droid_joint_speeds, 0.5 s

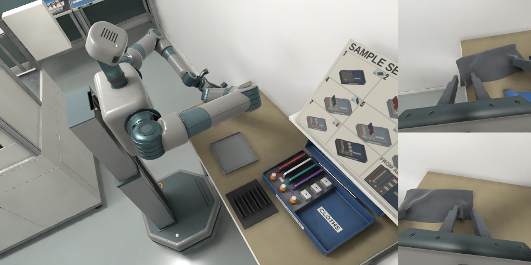R joints 81 -5 -122 99 33 -83 124, 602 110 31, 71 0 -71, 1 -100 0, 40. L joints 70 59 -113 128 5 -66 100, 569 303 30, 71 0 -71, 1 -100 1, 40. Torso joints 749. Base. Camera 135 -803 1078, 12 63 -77, 90 -40 -18

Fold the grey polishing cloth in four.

[0.03, 0.02, 0.05, 0.03, 0.08, 0.01, -0.05, 0.69, 0.07, 0.01, 0.01, 0.03, 0.14, 0.00, -0.06, 0.69, 0.000, 0.000, 0.000, 0.000]
